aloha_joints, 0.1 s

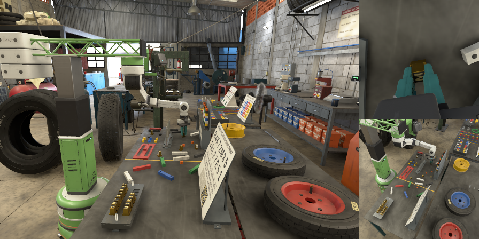R joints -97 62 97 93 -61 -85 -114, 654 301 33, 0 0 -100, 90 43 0, 17. Torso joints 501. Base. Camera 703 -1382 588, -5 97 -25, 100 5 1
[-1.698, 1.073, 1.690, 1.626, -1.066, -1.489, -1.989, 0.19, 0.501, 0.000, 0.000, 0.000]

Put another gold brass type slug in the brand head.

[-1.698, 1.079, 1.683, 1.635, -1.072, -1.499, -1.993, 0.00, 0.501, 0.000, 0.000, 0.000]
